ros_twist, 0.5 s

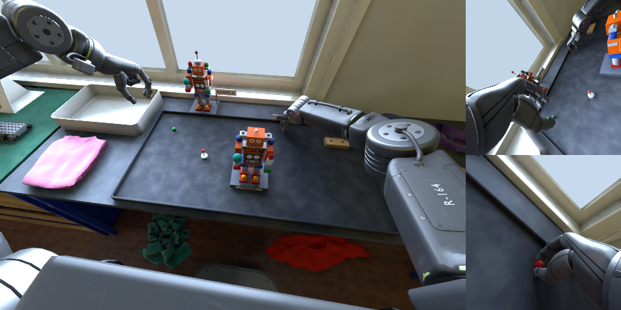R 716 -132 20, 0 0 -100, 100 1 0, 9, tips 13 28 104, 20 50 105, 5 49 105, -8 34 52, -17 33 47. L 502 317 282, 0 -1 -100, -87 50 0, 27, tips 13 -19 104, 20 -60 106, 5 -59 105, -8 -34 56, -18 -33 50. Base. Camera 128 12 555, 61 8 -79, 14 -99 0

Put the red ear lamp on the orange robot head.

right_twist: {linear: {x: -0.127, y: 0.081, z: 0.197}, angular: {x: 0.00, y: 0.00, z: 0.14}}
right_gripper: {position: 0.000}
right_thumb: {thumb_x: 0.000, thumb_y: 0.000, thumb_z: 0.000}
right_index: {index_x: -0.002, index_y: -0.003, index_z: 0.000}
right_middle: {middle_x: 0.000, middle_y: 0.000, middle_z: 0.000}
right_ring: {ring_x: 0.000, ring_y: 0.000, ring_z: -0.002}
right_little: {little_x: -0.001, little_y: 0.000, little_z: -0.003}
left_twist: {linear: {x: 0.000, y: 0.000, z: 0.000}, angular: {x: 0.00, y: 0.00, z: 0.00}}
left_gripper: {position: 0.028}
left_thumb: {thumb_x: 0.000, thumb_y: 0.000, thumb_z: 0.000}
left_index: {index_x: 0.000, index_y: 0.000, index_z: 0.000}
left_middle: {middle_x: 0.000, middle_y: 0.000, middle_z: 0.000}
left_ring: {ring_x: 0.000, ring_y: 0.000, ring_z: 0.000}
left_little: {little_x: 0.000, little_y: 0.000, little_z: 0.000}
cmd_vel: {linear: {x: 0.000, y: 0.000}, angular: {z: 0.000}}
